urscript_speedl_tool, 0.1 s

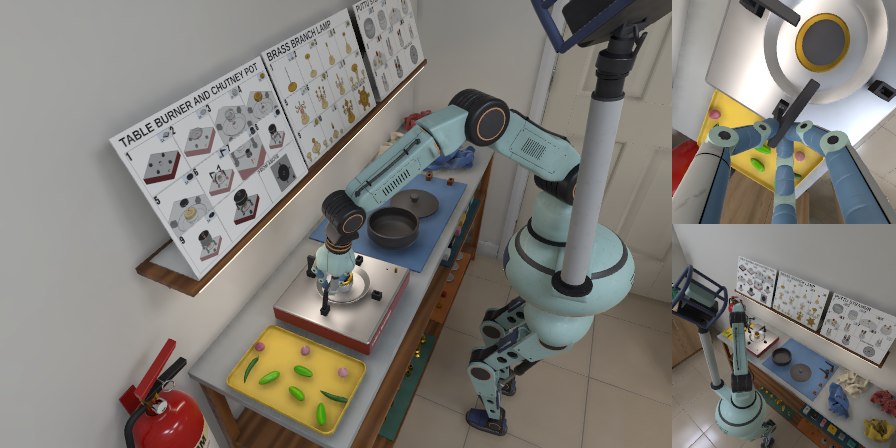R -66 806 757, -18 98 8, 87 20 -45, 2, tips 0 -14 146, 5 5 146, -6 5 145. Base. Camera 1791, -4 62 78, 100 7 0

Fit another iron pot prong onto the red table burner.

speedl(in_tool([0.004, 0.007, 0.006, 0.00, 0.00, 0.00]), a=5)
rq_move(226)
set_thumb([0.000, 0.000, 0.000])
set_index([0.000, 0.000, 0.000])
set_middle([0.000, 0.000, 0.000])
set_base([0.000, 0.000, 0.00])
